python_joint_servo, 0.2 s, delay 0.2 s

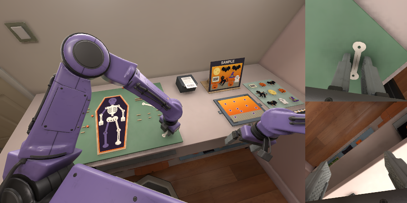R joints 162 24 -3 127 -25 -44 31, 399 -304 898, 0 0 -100, 0 100 0, 94. L joints 126 3 42 109 -43 -49 -125, 406 19 824, 0 -1 -100, -53 -85 0, 22. Torso joints 698. Base. Head 16 50. Camera 124 21 1409, 61 18 -77, 28 -96 0
right.servo_j([2.822, 0.412, -0.045, 2.216, -0.435, -0.773, 0.545])
right.gripper.move(0.094)
left.servo_j([2.206, 0.055, 0.733, 1.897, -0.753, -0.859, -2.186])
left.gripper.move(0.022)
torso.move(0.698)
base.move(0.000, 0.000, 0.000)
head.move(0.286, 0.877)

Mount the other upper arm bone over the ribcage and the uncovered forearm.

right.servo_j([2.822, 0.413, -0.045, 2.215, -0.435, -0.773, 0.545])
left.servo_j([2.204, 0.052, 0.732, 1.896, -0.755, -0.857, -2.185])
left.gripper.move(0.000)
